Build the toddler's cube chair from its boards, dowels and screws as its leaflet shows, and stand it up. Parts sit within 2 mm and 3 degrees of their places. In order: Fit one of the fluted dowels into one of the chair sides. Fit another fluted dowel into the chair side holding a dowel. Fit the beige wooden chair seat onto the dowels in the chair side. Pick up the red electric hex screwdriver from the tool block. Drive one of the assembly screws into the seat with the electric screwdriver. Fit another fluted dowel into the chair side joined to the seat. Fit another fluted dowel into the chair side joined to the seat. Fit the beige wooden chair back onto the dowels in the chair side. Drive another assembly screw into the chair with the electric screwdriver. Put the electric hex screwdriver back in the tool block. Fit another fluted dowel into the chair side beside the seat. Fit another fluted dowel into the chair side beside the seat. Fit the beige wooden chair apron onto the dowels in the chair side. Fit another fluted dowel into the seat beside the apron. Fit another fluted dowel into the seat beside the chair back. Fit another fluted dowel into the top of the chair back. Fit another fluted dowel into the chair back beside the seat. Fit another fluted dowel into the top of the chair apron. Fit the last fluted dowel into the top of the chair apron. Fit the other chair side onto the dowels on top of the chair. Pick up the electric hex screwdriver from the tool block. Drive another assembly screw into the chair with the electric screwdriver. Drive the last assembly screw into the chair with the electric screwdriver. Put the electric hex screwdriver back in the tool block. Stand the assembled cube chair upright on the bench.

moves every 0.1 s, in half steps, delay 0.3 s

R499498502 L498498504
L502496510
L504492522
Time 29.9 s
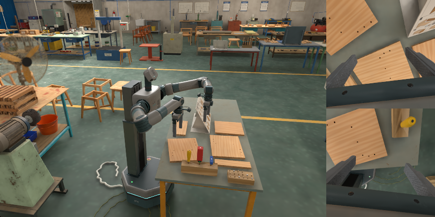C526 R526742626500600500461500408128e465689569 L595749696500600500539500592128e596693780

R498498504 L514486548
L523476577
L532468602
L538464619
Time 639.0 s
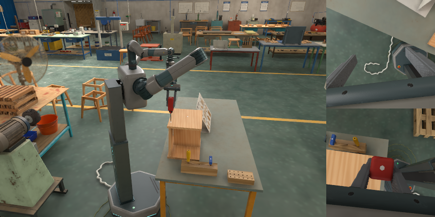C526 R513696646491586450402500518042e557592618 L517693818500600500537500407128e435633835

R498500495
R497488494
R497466494e486480475
R496446495e476466467
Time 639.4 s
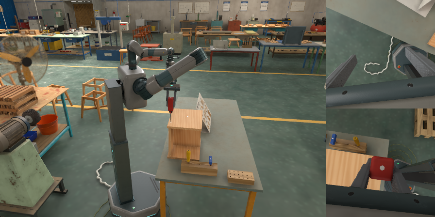C526 R513696646492586450401500517042e557592618 L517692818500600500537500407128e435633835

R493432496
R493442496
R495468497
R501486498
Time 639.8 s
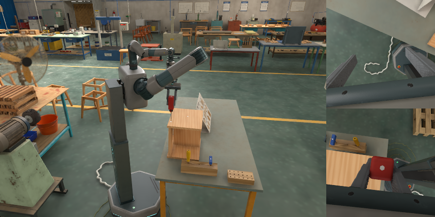C526 R513691646489587452402500521042e555590615 L518693818500600500537500407128e434633835

hold
hold
hold
hold
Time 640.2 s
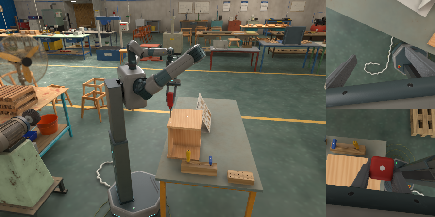C526 R512685646489586451402500522042e552586612 L517692818500600500537500407128e434633835

hold
hold
R497498496
hold
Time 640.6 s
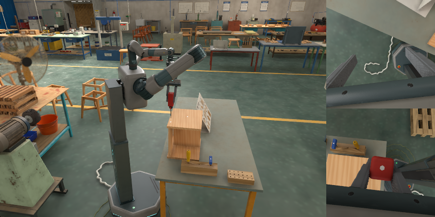C526 R513686645489586451402500522042e553586612 L518692818500600500537500407128e434633835

hold
hold
R496498498
hold
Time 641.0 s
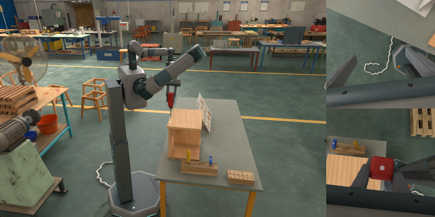C526 R512686645489586451402500522042e553586612 L518693818500600500537500407128e434633835

hold
B500501498
B499503490
B497507478
B496511466
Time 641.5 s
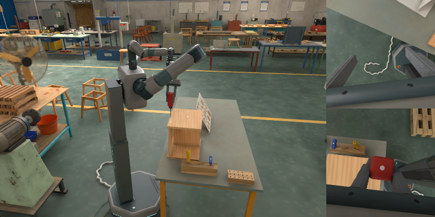C526 R512686646489586451402500522042e552586612 L517692818500600500537500407128e434633835

B495515456
B494518447
B493520438
B493522431
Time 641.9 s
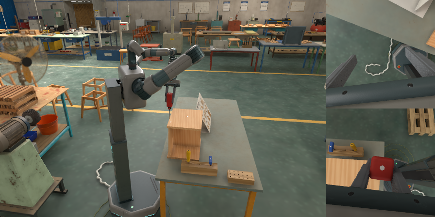C526 R509686643486586452404500528042e547586607 L524693814500600500532500405128e442633837

B493524425
B492526421
B492527419
B492527420
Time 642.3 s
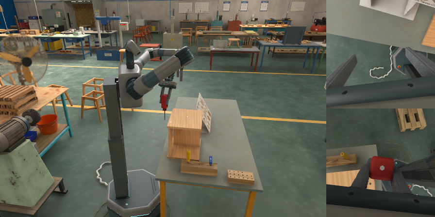C526 R498686636478586455410500544042e529586594 L543693802500600500515500401128e466633839

B492526421
B492524425
B493523430
B494521437
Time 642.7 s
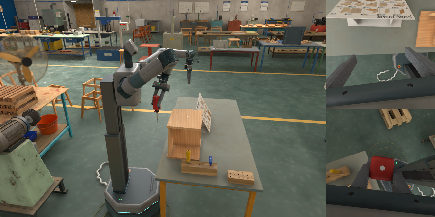C526 R482686630468586461423500564042e502586582 L565692781500600500491500400128e498633834

B494518445
B495514454
B496511465
B497508477
